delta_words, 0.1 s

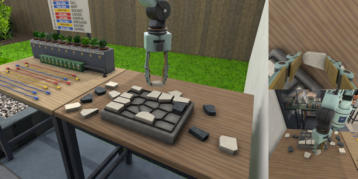R 110 391 901, 1 100 1, 100 -2 10, 65. Camera 472, -1 44 90, 100 2 0

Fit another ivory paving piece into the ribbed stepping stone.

R left 16 up 17 near 13 tipnear 1 ccw 19 tipleft 1 close 10
